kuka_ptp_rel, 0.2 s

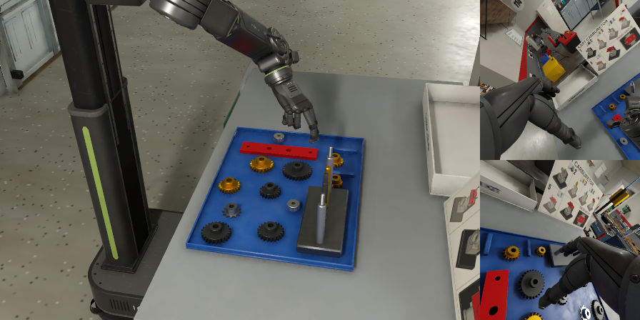R joints 88 40 -127 104 39 -73 127, 519 -245 128, 3 -2 -100, 76 -65 3, 81, tips 13 -11 103, 20 89 104, 5 90 105, -9 33 56, -18 32 50. L joints 135 -1 -113 88 -80 68 -95, 500 -102 486, 0 0 -100, -100 0 0, 81, tips 13 10 103, 18 -89 104, 3 -90 105, -11 -90 102, -24 -88 86. Torso joints 886. Base. Camera 644 -1302 797, -20 79 -58, 98 22 -4

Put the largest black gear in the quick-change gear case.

R: PTP_REL {A1 -2.88, A2 -1.23, A3 -0.02, A4 -2.77, A5 -1.72, A6 1.34, A7 1.01}
R: GRIP(74.8)
R: SET_thumb({thumb_x 0.2, thumb_y 6.8, thumb_z 0.9})
R: SET_index({index_x 0.5, index_y -11.0, index_z 1.0})
R: SET_middle({middle_x 0.0, middle_y -8.0, middle_z 0.0})
L: PTP_REL {A1 -0.03, A2 -0.01, A3 -0.01, A4 -0.06, A5 0.00, A6 -0.01, A7 -0.05}
